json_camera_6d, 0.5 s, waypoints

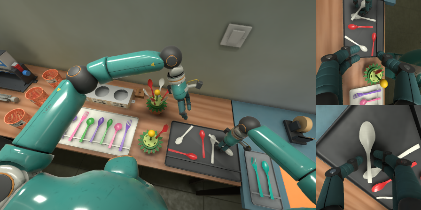R 339 207 737, -6 55 84, -72 56 -41, 21, tips 0 -20 145, 12 19 146, -12 19 147. L 115 28 580, 31 77 56, -22 63 -74, 35, tips 0 27 146, 12 -26 147, -12 -26 147. Base. Camera 1588, 5 -54 -84
{"right": {"position": [0.339, 0.207, 0.737], "rotation": [0.691, 0.626, -0.362, -0.721, 0.557, -0.412], "gripper": 0.021, "thumb": [0.000, -0.020, 0.145], "index": [0.012, 0.019, 0.146], "middle": [-0.012, 0.019, 0.147]}, "left": {"position": [0.115, 0.028, 0.580], "rotation": [0.923, -0.108, -0.370, -0.224, 0.631, -0.743], "gripper": 0.035, "thumb": [0.000, 0.027, 0.146], "index": [0.012, -0.026, 0.147], "middle": [-0.012, -0.026, 0.147]}, "base": [0.000, 0.000, 0.000]}

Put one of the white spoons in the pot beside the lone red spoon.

{"right": {"position": [0.338, 0.211, 0.743], "rotation": [0.691, 0.626, -0.361, -0.721, 0.558, -0.411], "gripper": 0.000, "thumb": [0.000, -0.012, 0.145], "index": [0.012, 0.011, 0.146], "middle": [-0.012, 0.009, 0.147]}, "left": {"position": [0.115, 0.028, 0.580], "rotation": [0.923, -0.107, -0.370, -0.224, 0.632, -0.742], "gripper": 0.035, "thumb": [0.000, 0.027, 0.146], "index": [0.012, -0.026, 0.147], "middle": [-0.012, -0.026, 0.147]}, "base": [0.000, 0.000, 0.000]}
